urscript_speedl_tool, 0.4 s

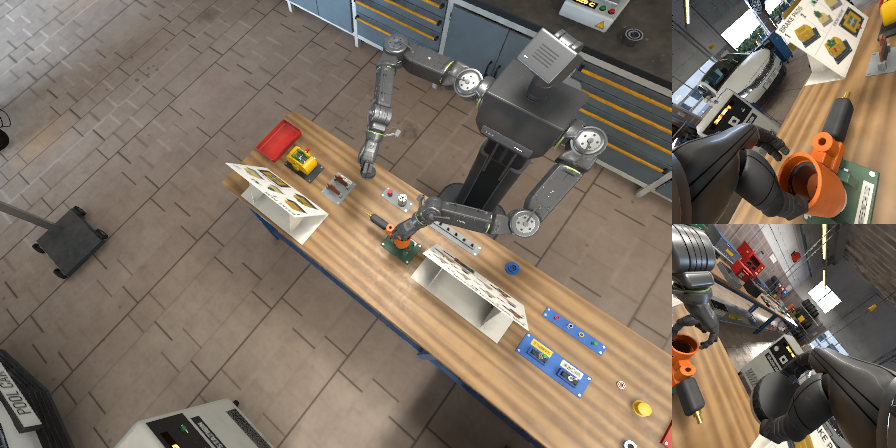R -15 1186 664, -22 94 -27, -27 -32 -91, 53, tips 13 8 104, 20 73 105, 6 73 105, -9 36 47, -18 35 43. L 114 1369 471, 0 100 -1, 94 0 34, 53, tips 12 -7 105, 20 -72 106, 5 -72 106, -9 -36 48, -18 -35 44. Base. Camera 1548, -11 93 35, 99 12 0

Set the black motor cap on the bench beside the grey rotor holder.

speedl(in_tool([0.000, 0.000, 0.000, 0.00, 0.00, 0.00]), a=5) # right
rq_move(136) # right
set_thumb([0.000, 0.000, 0.000]) # right
set_index([0.000, 0.000, 0.000]) # right
set_middle([0.000, 0.000, 0.000]) # right
set_ring([0.000, 0.000, 0.000]) # right
set_little([0.000, 0.000, 0.000]) # right
speedl(in_tool([0.002, 0.000, -0.027, 0.00, 0.00, 0.00]), a=5) # left
rq_move(71) # left
set_thumb([0.000, 0.000, 0.000]) # left
set_index([0.000, 0.000, 0.000]) # left
set_middle([0.000, 0.000, 0.000]) # left
set_ring([0.000, 0.001, 0.006]) # left
set_little([0.000, 0.001, 0.003]) # left
set_base([0.000, 0.000, 0.000])
